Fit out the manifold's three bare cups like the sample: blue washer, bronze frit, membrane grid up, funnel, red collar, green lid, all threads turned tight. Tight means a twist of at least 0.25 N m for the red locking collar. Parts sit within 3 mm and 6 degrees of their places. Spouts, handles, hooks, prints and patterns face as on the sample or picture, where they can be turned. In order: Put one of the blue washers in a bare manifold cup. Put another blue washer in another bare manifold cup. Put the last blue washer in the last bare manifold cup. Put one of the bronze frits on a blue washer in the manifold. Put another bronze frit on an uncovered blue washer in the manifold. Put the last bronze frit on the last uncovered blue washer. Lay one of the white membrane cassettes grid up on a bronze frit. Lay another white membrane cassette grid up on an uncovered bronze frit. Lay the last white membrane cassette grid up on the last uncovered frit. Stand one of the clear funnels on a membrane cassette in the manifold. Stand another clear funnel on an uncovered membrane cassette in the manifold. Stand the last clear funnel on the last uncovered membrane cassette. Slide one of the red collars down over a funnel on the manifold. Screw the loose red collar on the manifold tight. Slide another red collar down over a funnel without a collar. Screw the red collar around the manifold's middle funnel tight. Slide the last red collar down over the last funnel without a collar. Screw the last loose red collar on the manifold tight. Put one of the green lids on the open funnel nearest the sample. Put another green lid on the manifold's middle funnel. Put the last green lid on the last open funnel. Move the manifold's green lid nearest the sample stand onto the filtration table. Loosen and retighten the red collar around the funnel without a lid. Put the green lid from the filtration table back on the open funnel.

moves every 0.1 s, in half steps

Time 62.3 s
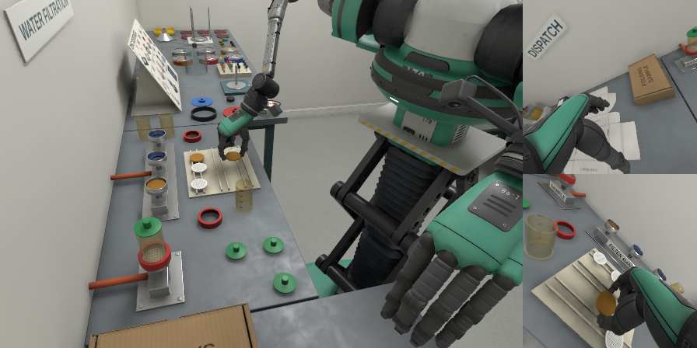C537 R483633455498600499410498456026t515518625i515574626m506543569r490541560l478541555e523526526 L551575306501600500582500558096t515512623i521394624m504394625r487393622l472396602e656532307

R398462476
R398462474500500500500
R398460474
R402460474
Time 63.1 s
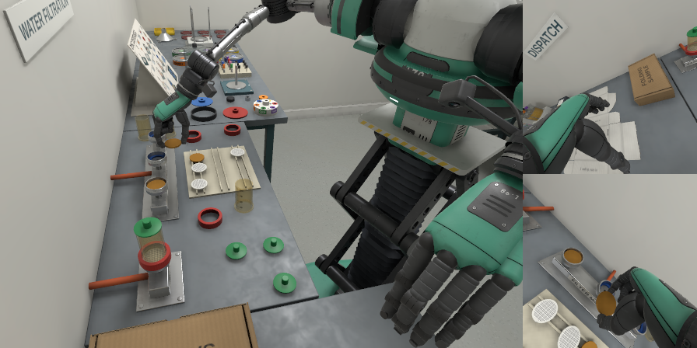C537 R443616444499600499410498456026t515518625i515574626m506543569r490541560l478541555e515541519 L551576306501600500582500558096t515512623i521394624m504394625r487393622l472396602e656532307

R441476482500498500500
R459494487
R480502493
hold
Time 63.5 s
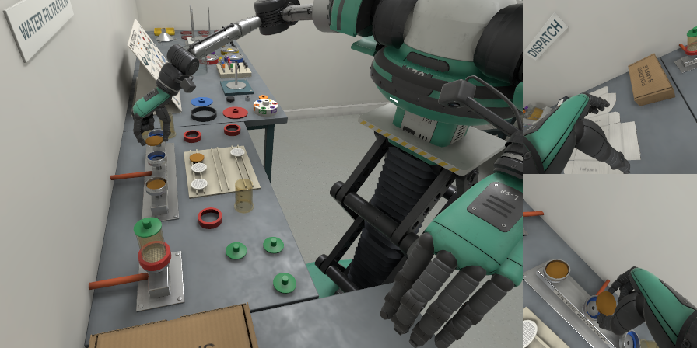C537 R434614440499600499411499455026t515518625i515574626m506543569r490541560l478541555e512548514 L551576306501600500582500558096t515512623i521394624m504394625r487393622l472396602e656532307

hold
hold
R500514502
R500528502
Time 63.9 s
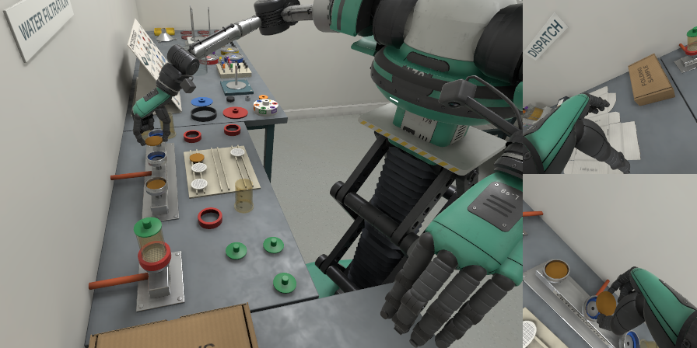C537 R434614441498600499411498455026t515518625i515574626m506543569r490541560l478541555e512548514 L551575306501600500582500558096t515512623i521394624m504394625r487393622l472396602e656532307

R500534502t499505499
R498530500
R500526500
R500518500
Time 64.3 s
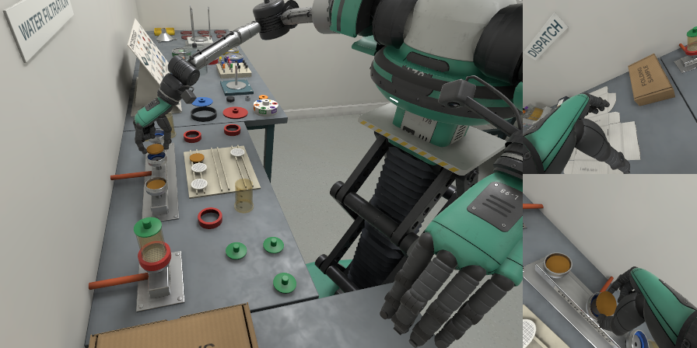C537 R434621441499600499411499455026t514518624i515574626m506543569r490541560l478541555e511551513 L551576306501600500582500558096t515512623i521394624m504394625r487393622l472396602e656532307

R500512500
R500510500
hold
hold
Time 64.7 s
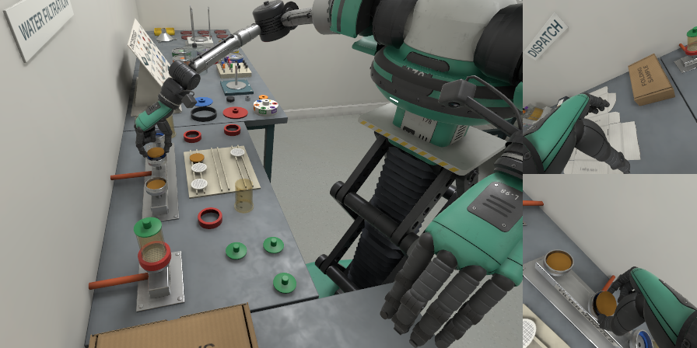C537 R433623441499600499411498455026t514518624i515574626m506543569r490541560l478541555e511552513 L551576306501600500582500558096t515512623i521394624m504394625r487393622l472396602e656532307

hold
Rt501503500i501496500
Rt500501500i500499500
Rt500499500i500501500
Rt500499500
Rt500498500i500502500
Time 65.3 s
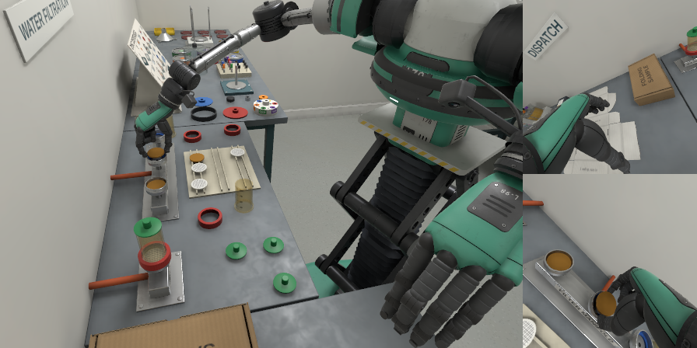C537 R433623441499600499411498455028t515517624i515575626m506543569r490541560l478541555e511552513 L551576306501600500582500558096t515512623i521394624m504394625r487393622l472396602e656532307

Rt500497500i500504500m500500501r500500501l500500501
Ri500505500m500500503r500500502l500499502
Rm500500504r500499503l501498503
Rm500500504r500499503l501499503
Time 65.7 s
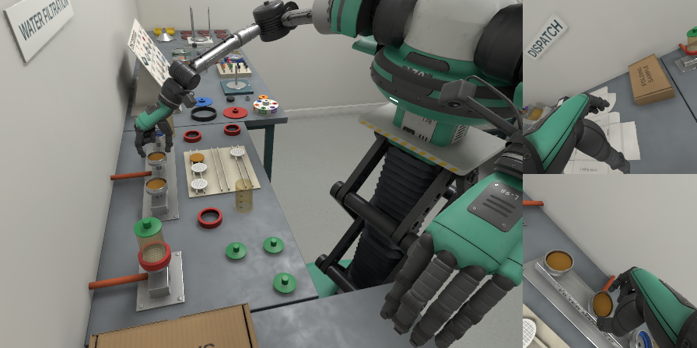C537 R433623441498600499411498455032t514514624i515580626m506543571r490541563l478539557e511552513 L551576306501600500582500558096t515512623i521394624m504394625r487393622l472396602e656532307

Rr500500502
Rr500500502l500500502
hold
hold
R500490502500502500500t500498500i500502500r500500501
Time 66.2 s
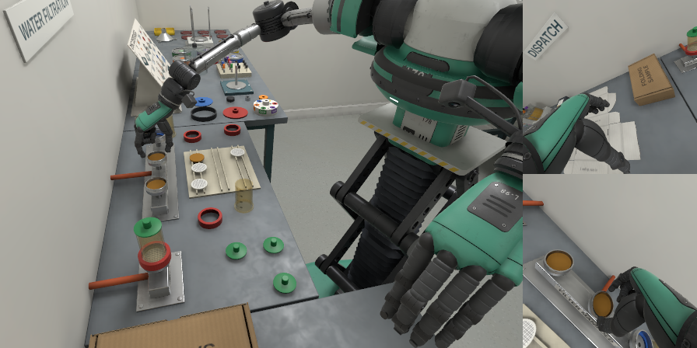C537 R434623441499600499411498455033t514514624i515580626m506543574r490540566l478539560e511552513 L551576306501600500582500558096t515512623i521394624m504394625r487393622l472396602e656532307

R504480504500504500500m500500501
R517472517500508500500
R534474532500512500500
R551486549500516502500
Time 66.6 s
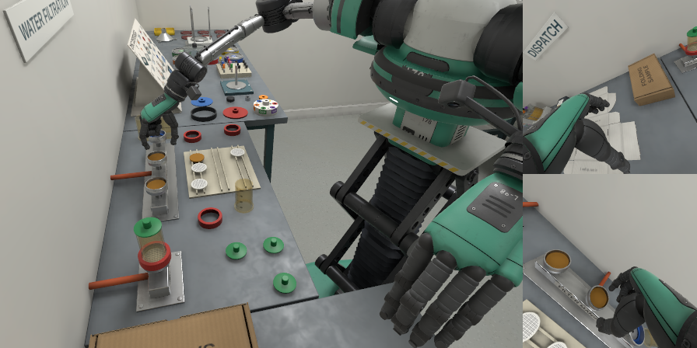C537 R438618445498600499408498461036t514512624i515582626m506543574r490540566l478539560e513546517 L551576306501600500582500558096t515512623i521394624m504394625r487393622l472396602e656532307

R562502558500518500500
R566516564500520500500
R564524562500520498500
R558534554500518498500
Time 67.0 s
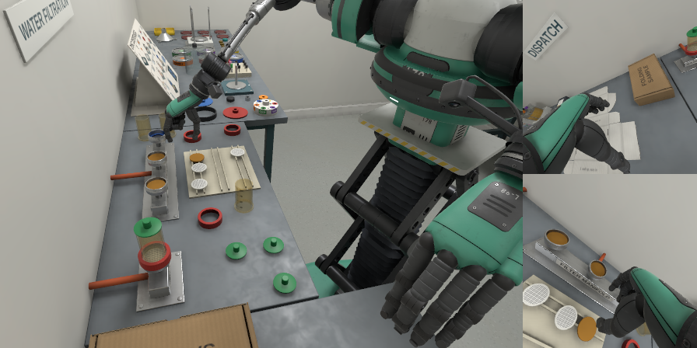C537 R451622458498600500404498474036t514512624i515582626m506543574r490540566l478539560e519531523 L551576306501600500582500558096t515512623i521394624m504394625r487393622l472396602e656532307

R549542545500518500500
R532542530500514500500
R515536515500510500500
R504522506
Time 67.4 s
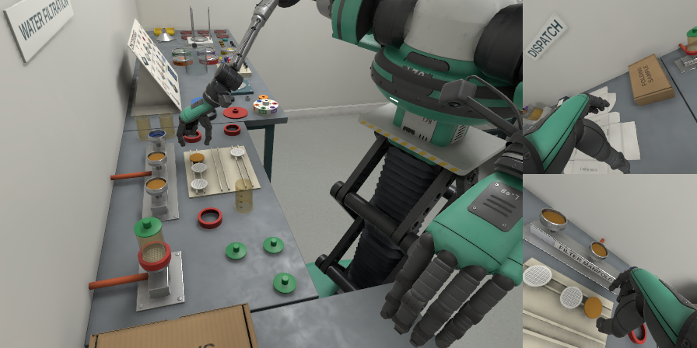C537 R456630463498600500402498482036t514512624i515582626m506543574r490540566l478539560e520529524 L551576306501600500582500558096t515512623i521394624m504394625r487393622l472396602e656532307

hold
hold
hold
hold
R500516496
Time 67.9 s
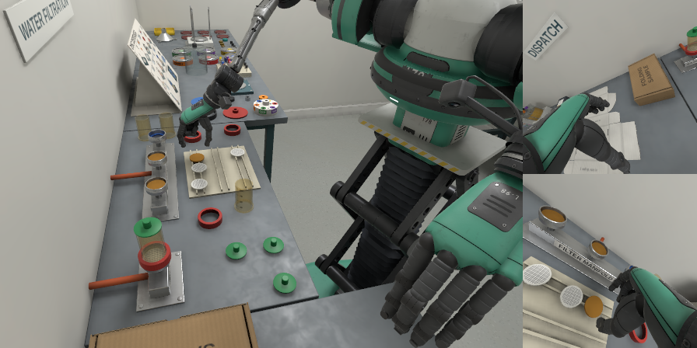C537 R456630463498600500402498482036t514512624i515582626m506543574r490540566l478539560e520530524 L551576306501600500582500558096t515512623i521394624m504394625r487393622l472396602e656532307

R502532494500500498500
R503542492
R502538494
R502532496
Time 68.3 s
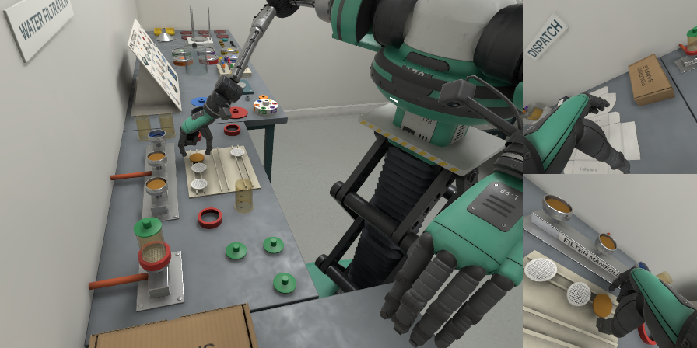C537 R457638462499600500402499482036t514512624i515582626m506543574r490540566l478539560e519536523 L551576306501600500582500558096t515512623i521394624m504394625r487393622l472396602e656532307

R500524500
R500516500
R500508500
hold
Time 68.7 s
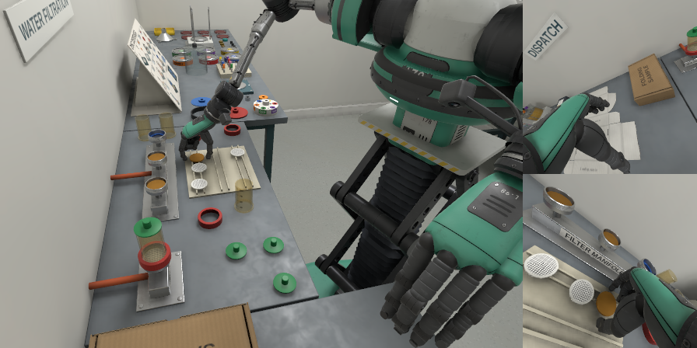C537 R457641462499600500402499482036t514512624i515582626m506543574r490540566l478539560e518539522 L551576306501600500582500558096t515512623i521394624m504394625r487393622l472396602e656532307

hold
R500500500
hold
Rt500503500i500498500
Rt500505500i500493500
Ri500491500
Rt500504500i500494500
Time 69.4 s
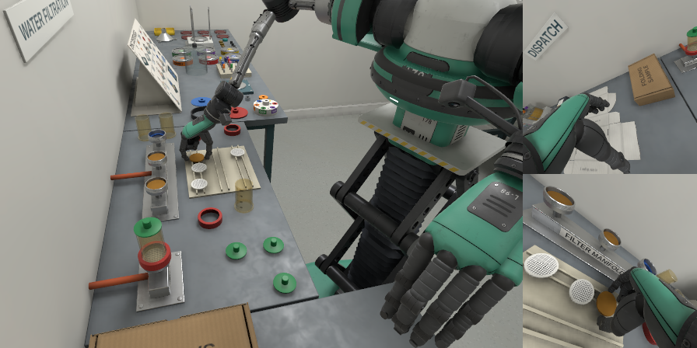C537 R457641462499600500402499482029t514516624i515576626m506543574r490540566l478539560e518539522 L551576306501600500582500558096t515512623i521394624m504394625r487393622l472396602e656532307

Rt500504500i500496499
Rt501500500
Rt501503500i501493499m500500498r500500498l501500498
Ri501494499m500500497r500500497l501500497
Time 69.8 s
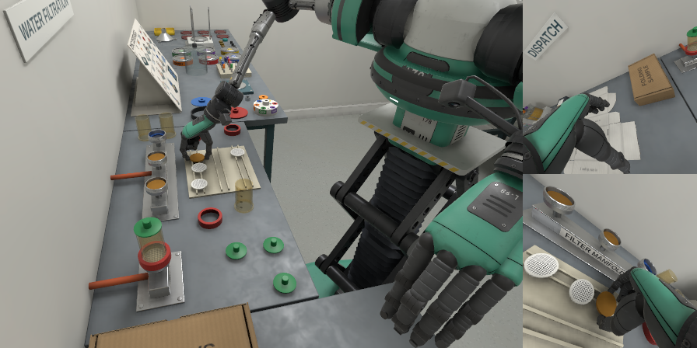C537 R457641462499600500402499482027t515516625i515573625m506543574r490540566l479539559e518539522 L551576306501600500582500558096t515512623i521394624m504394625r487393622l472396602e656532307

Rm500500497r500500497
Rt500505499i500496500m500500497r500500497l500501498
Rm500500497r500501498l500501498
Rr500501498
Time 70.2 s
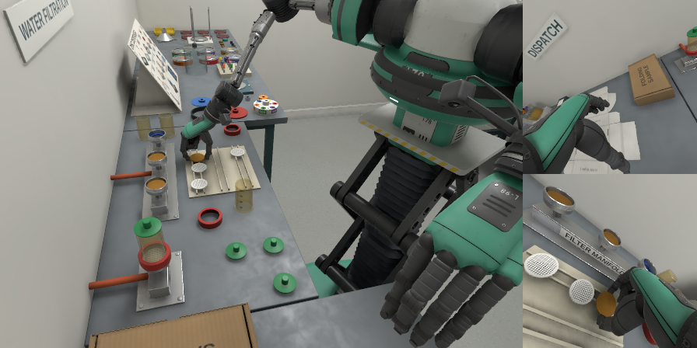C537 R457641462499600500402499482027t515516624i515573626m506543570r490540562l479540556e518539522 L551576306501600500582500558096t515512623i521394624m504394625r487393622l472396602e656532307

hold
R500498500
R500488500
R498474500
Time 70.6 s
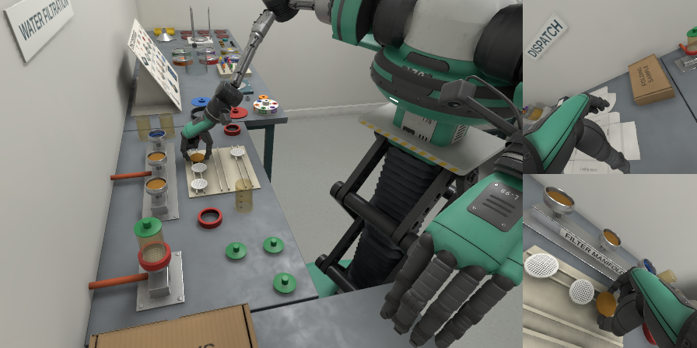C537 R457641462499600500402499482027t515517624i515573626m506543569r490541561l479540555e518538522 L551576306501600500582500558096t515512623i521394624m504394625r487393622l472396602e656532307

R490452503
R480434505
R457426511
R433428516
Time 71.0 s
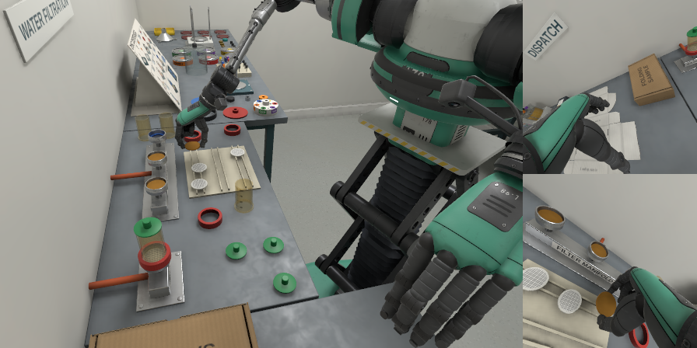C537 R452629463498600500402498482027t515517624i515573626m506543569r490541561l479540555e519531523 L551576306501600500582500558096t515512623i521394624m504394625r487393622l472396602e656532307

R417436523
R411444526
R414450528498500500500
R424456527
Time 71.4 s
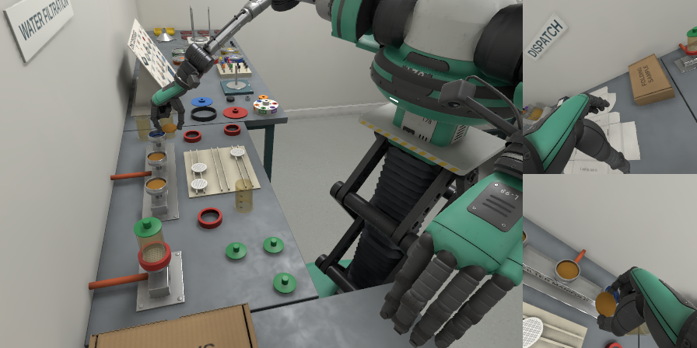C537 R435617468499600499402499482027t515517624i515573626m506543569r490541561l479540555e518532523 L551576306501600500582500558096t515512623i521394624m504394625r487393622l472396602e656532307

R443472524
R463490516
R481500509
hold
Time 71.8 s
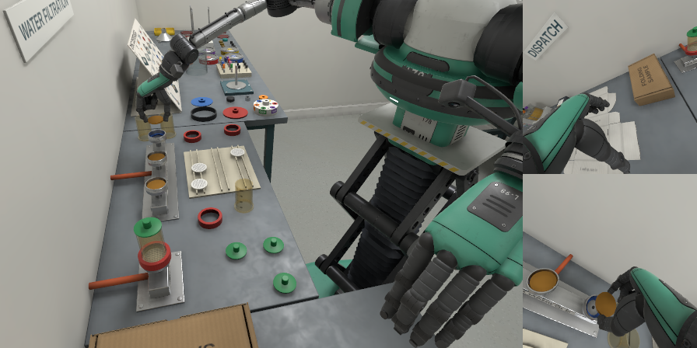C537 R426614471499600499402499482027t515517624i515573626m506543569r490541561l479540555e517536521 L551576306501600500582500558096t515512623i521394624m504394625r487393622l472396602e656532307

hold
hold
R500514500
R500528500
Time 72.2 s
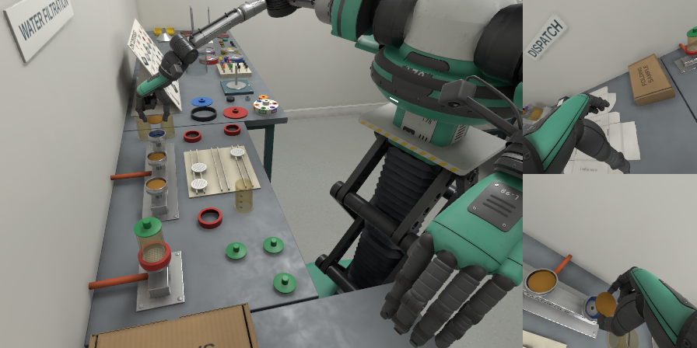C537 R426614471498600499402498482027t515517624i515573626m506543569r490541561l479540555e517537521 L551576306501600500582500558096t515512623i521394624m504394625r487393622l472396602e656532307

R500536498502498500500
R498530498
R498524500
R500518502
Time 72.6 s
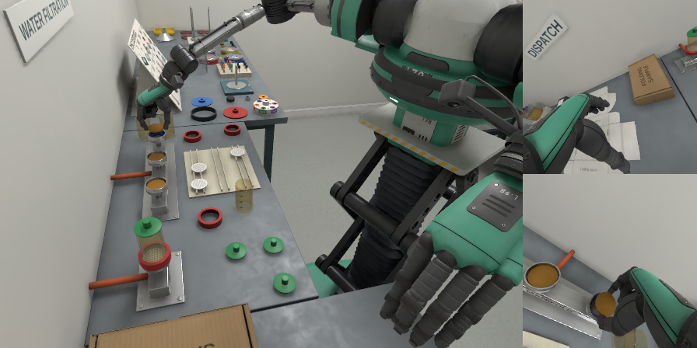C537 R425621471498600500402498482027t515517624i515573626m506543569r490541561l479540555e516541520 L551576306501600500582500558096t515512623i521394624m504394625r487393622l472396602e656532307

R502514500
R502510500
R500506500
hold
